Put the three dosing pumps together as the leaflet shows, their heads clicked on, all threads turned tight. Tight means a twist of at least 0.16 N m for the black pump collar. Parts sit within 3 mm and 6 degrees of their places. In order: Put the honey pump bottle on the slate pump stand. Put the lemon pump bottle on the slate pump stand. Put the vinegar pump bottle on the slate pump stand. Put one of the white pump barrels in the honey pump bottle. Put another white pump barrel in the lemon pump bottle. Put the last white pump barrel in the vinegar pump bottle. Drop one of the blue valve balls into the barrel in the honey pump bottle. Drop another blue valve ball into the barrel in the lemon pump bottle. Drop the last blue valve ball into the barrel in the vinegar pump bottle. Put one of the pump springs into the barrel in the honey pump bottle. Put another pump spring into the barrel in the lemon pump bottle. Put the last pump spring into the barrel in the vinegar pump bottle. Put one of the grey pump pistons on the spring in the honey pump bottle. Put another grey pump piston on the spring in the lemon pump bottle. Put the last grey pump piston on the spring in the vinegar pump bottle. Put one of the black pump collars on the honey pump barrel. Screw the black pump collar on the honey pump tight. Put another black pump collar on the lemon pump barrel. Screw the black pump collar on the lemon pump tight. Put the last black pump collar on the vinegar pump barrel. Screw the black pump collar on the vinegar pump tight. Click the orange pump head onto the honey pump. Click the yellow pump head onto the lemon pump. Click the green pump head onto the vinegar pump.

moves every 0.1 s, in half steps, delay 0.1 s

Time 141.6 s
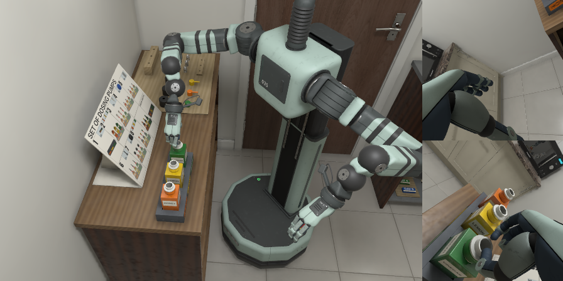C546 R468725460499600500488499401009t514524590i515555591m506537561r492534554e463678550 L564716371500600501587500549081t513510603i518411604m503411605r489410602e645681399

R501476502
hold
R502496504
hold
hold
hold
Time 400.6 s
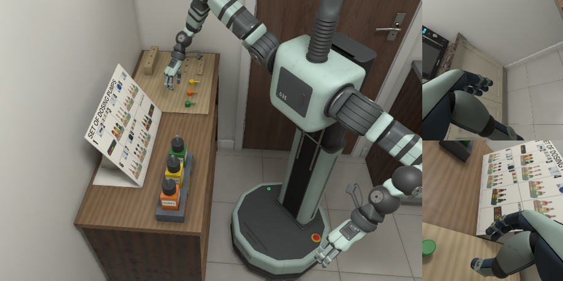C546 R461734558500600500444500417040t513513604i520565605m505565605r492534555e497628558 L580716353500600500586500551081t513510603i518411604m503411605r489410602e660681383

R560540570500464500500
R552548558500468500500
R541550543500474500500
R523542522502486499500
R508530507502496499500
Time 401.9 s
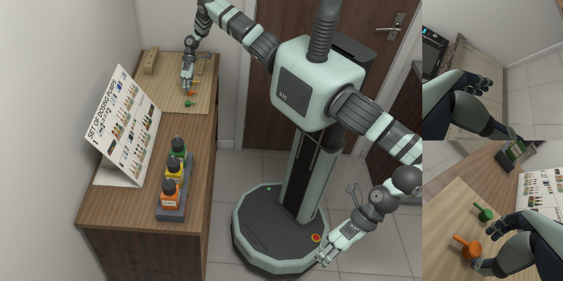C546 R474750574500600500471500404040t513513604i520565605m505565605r492534555e498647572 L580716353500600500586500551081t513510603i518411604m503411605r489410602e660681383

hold
hold
R503502501
R503514501
R501526502
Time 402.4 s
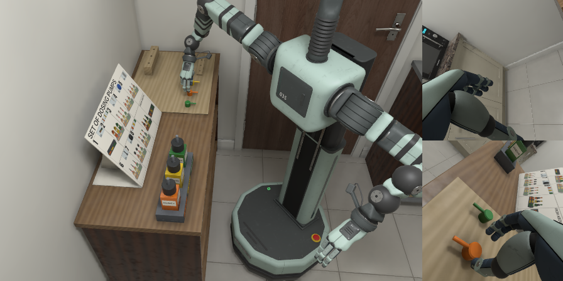C546 R474750573500600500471500404040t513513604i520565605m505565605r492534555e498647572 L580716353500600500586500551081t513510603i518411604m503411605r489410602e660681383

R500530500
R502528499
R503516501
hold
hold
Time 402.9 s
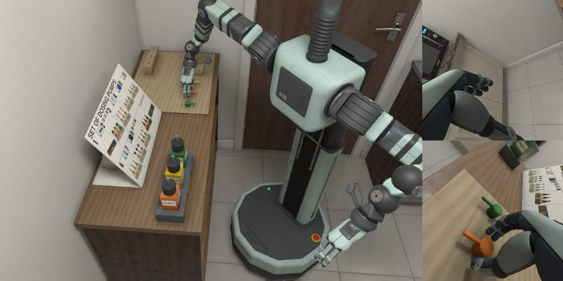C546 R474757573501600500471500404040t513513604i520565605m505565605r492534555e498652574 L580716353500600500586500551081t513510603i518411604m503411605r489410602e660681383

Rt500501500i500498500m500498500
Rt500505500i500495500m500495500
Rt500508500i500491500m500492500
Rt500510500i500495500m500490500
Rt500504500i500495500m500495500
Rt500504500i500495500m500496500
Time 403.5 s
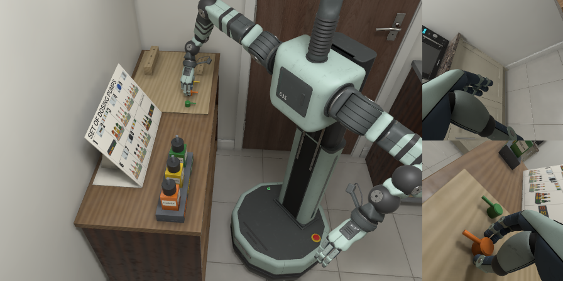C546 R474757573500600500471500404026t513520605i520558605m505558605r492534555e498652574 L580716353500600500586500551081t513510603i518411604m503411605r489410602e660681383

Rt500506498i500496499m500497499
Rt501518494i499492497m500492496r500500498
Rt503526490i498489496m499488495
Rt502523491m499489495r500500497
R502498499t503524491i498487496m499487495
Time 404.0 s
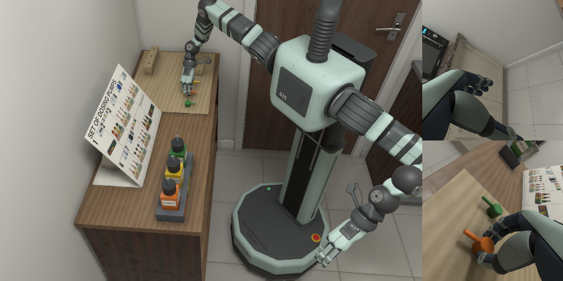C546 R474756573500600500471500404019t513524604i520555605m505555605r492534554e498652574 L580716353500600500586500551081t513510603i518411604m503411605r489410602e660681383

R502492499r500500498
R503484501t502524491r500500498
R502482499t502523491i499488496m500489495r500500498
R502484499t501522492i499489497m501490496r500500498
R503490501t501521492i499490497r500500498
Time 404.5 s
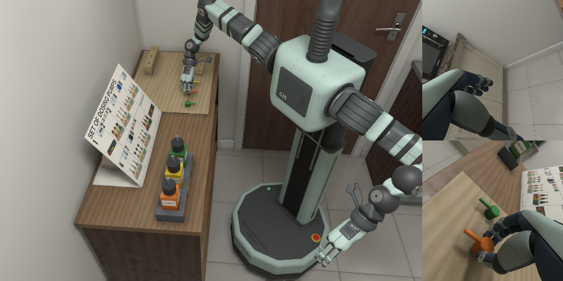C546 R474754573500600500471500404018t513524604i520555605m504554605r492534551e498650573 L580716353500600500586500551081t513510603i518411604m503411605r489410602e660681383

Rt501520493r500501498
Rt501519493i498491497m499491496r500501498
Rt501518494
R502496499t501517494r500501499
R501486497t501518494r500501499
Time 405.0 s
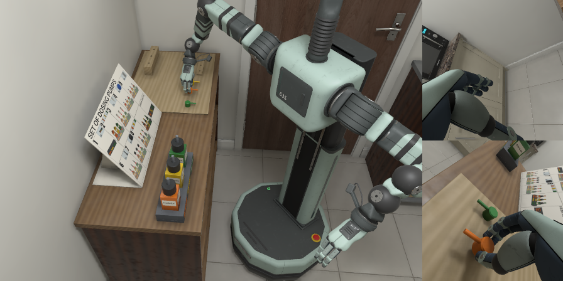C546 R474753573500600500471500404019t513524604i520555605m505555605r492535548e498649573 L580716353500600500586500551081t513510603i518411604m503411605r489410602e660681383

R498476490t501519493
R489470465500498500500t501521492i499489497m500490496r500501499
R479468439500494500500t502522492m500489496
R474468417500492500500t502523492e483454457
R471468406500492500500
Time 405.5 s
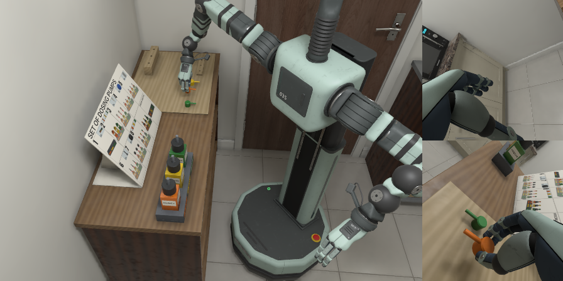C546 R472747566500600500473500404019t513524604i520555605m504555605r492536547e495643567 L580716353500600500586500551081t513510603i518411604m503411605r489410602e660681383

R471468401498492501500t501521492
R474470402498492501500t501519493i498490497m500490496
R474470402500492500500t501518494
R476468401500492500500t501517494i499491497m501491496
R477468401498492501500
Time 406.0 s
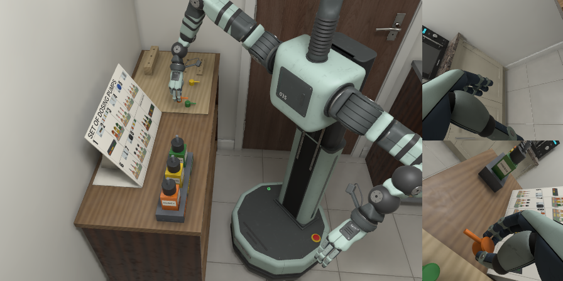C546 R464739539500600500480500402019t513524604i520555605m504555605r492536547e491631552 L580716353500600500586500551081t513510603i518411604m503411605r489410602e660681383

R480468402498492501500t501516495
R482466401500492500500
R482464401500492500500t501519493m499490496
R485464402498494501500
R486464401498494501500t502521493i498491497
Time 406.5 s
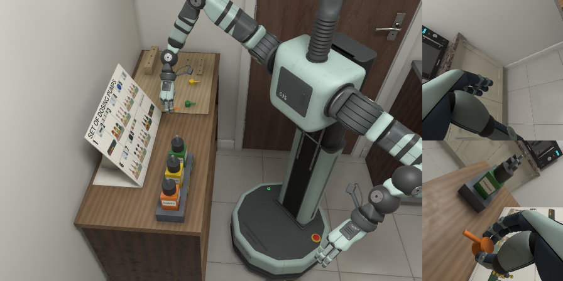C546 R458730511500600500488500401019t512523604i520555605m506555605r492536547e490623537 L580716353500600500586500551081t513510603i518411604m503411605r489410602e660681383

R488464400t503522493i498490497m499489496
R491464401501496502500t503522492
R494462402501496502500m500489495
R495462401498496501500t502521493
R497462401t502520493i498490497m500490496
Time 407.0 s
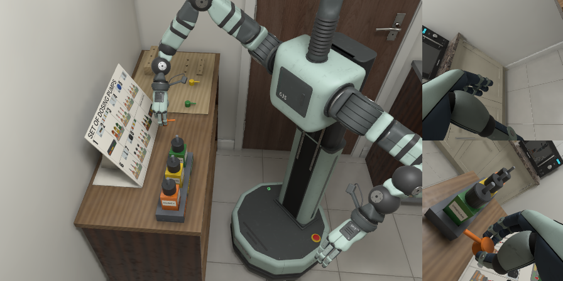C546 R455720483500600500493500400019t513524604i520555605m505555605r492536547e493618521 L580716353500600500586500551081t513510603i518411604m503411605r489410602e660681383

R499462400
R502464403498502501500t502518494i498491498
R506464401m500491496
R509464402500504500500
R511464403500508500500t501517495i499492497m500492497
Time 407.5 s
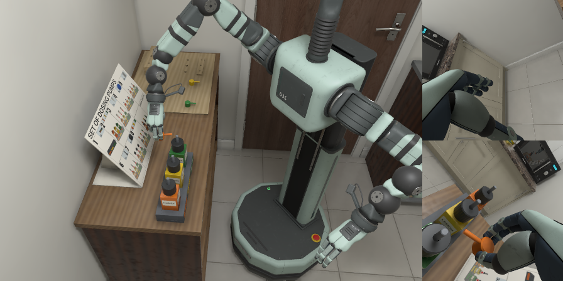C546 R455711455500600499493499400019t513524604i519555605m505555605r492536547e497616508 L580716353500600500586500551081t513510603i518411604m503411605r489410602e660681383

R513466402498510501500t501516495
R518468402498512501500t501515495
R522472402498514501500t501516495
R527478405498516501500t502520493i499491497m499490496
R528494420498518501500t502523492i499489497m499489496
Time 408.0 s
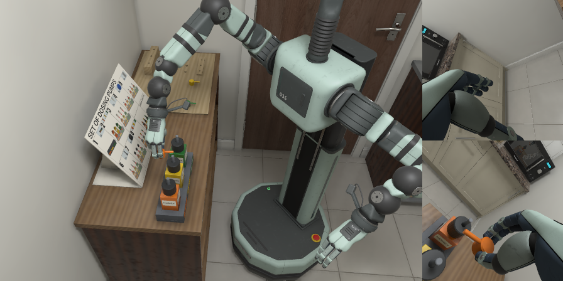C546 R460702427500600500483500401019t513523604i519555605m506555605r492536547e503615493 L580716353500600500586500551081t513510603i518411604m503411605r489410602e660681383

R524510441498516501500t502524491m499488495
R515520469500510500500
R505520491t502522491
R499514503t502521492m500489495
R500504504498500501500t501520493i498490497
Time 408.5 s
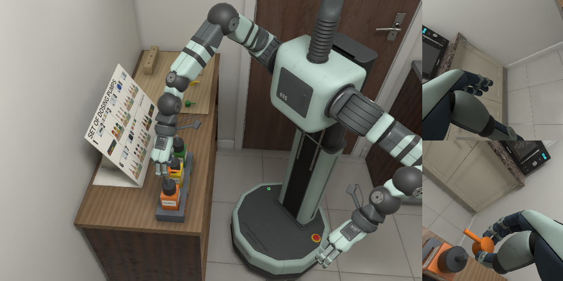C546 R465705412500600500472500404018t513524604i520555605m505555605r492536547e507618484 L580716353500600500586500551081t513510603i518411604m503411605r489410602e660681383

Rt501519494m500490496
R502498504t501518494
Ri499491497m500491496
Rt501517495
R498498505i499492498
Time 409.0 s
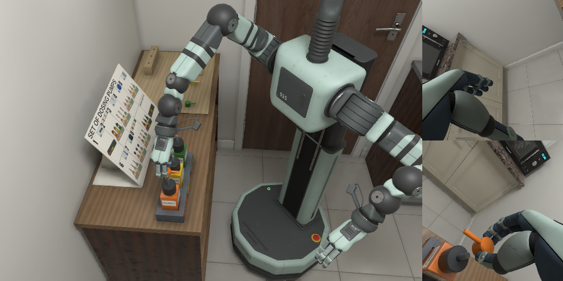C546 R465706413499600499472499404019t513524604i520555605m505555605r492536547e507618484 L580716353500600500586500551081t513510603i518411604m503411605r489410602e660681383

R499498507
hold
hold
hold
R501506506501500497500
R500516511502500495500m500492497
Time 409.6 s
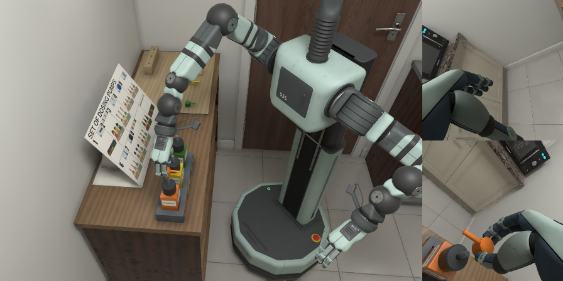C546 R464706413499600499472499404019t513523604i520555605m505554605r492536547e507618484 L580716353500600500586500551081t513510603i518411604m503411605r489410602e660681383

R500524509
R500528504
R501528502t501516495
R501522502
R502512504
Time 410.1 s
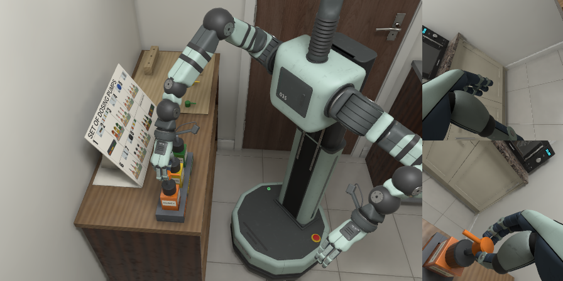C546 R464712414502600500472501404019t513523604i520555605m506555605r492536547e504622483 L580716353500600500586500551081t513510603i518411604m503411605r489410602e660681383

R502506505
Rt501518494
hold
hold
R502508504t502519494i499491497m499491496
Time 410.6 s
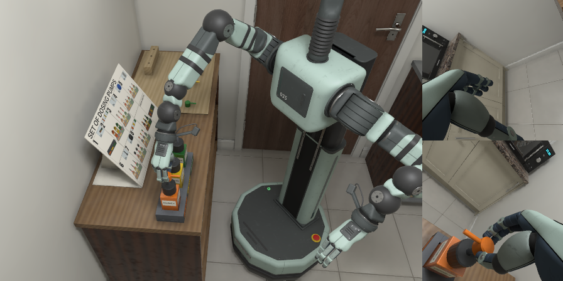C546 R464713414501600500472500404019t513524604i520555605m506555605r492536547e504622482 L580716353500600500586500551081t513510603i518411604m503411605r489410602e660681383

R502514504
R500518504
R500522504t502520493i498491497
R501524506t502522492i498490497m500490496
R502524505t502523491m500489496
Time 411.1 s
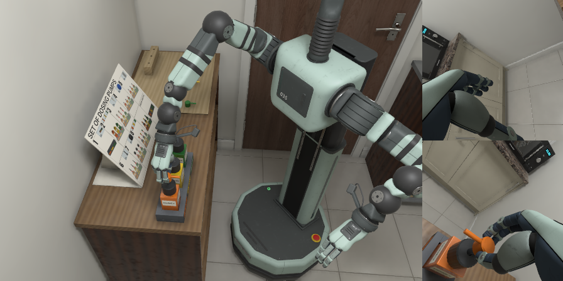C546 R464714414501600499472500404018t513524604i520554605m505554604r492536547e503623482 L580716353500600500586500551081t513510603i518411604m503411605r489410602e660681383

R500518504t503525490i498488496
Rm499488496
R501512506
R502508505
R500504504
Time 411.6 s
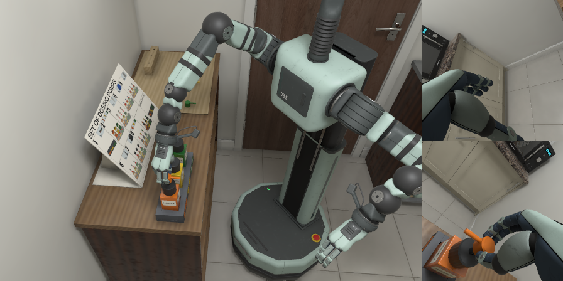C546 R464715414501600499472500404018t513524604i520555605m505554604r492536547e503624482 L580716353500600500586500551081t513510603i518411604m503411605r489410602e660681383

R500500504
R502500505t502523492i499489497m500490496
Rt502522492i499490497
Rt502521493
Rt501519493i498491497m500491496
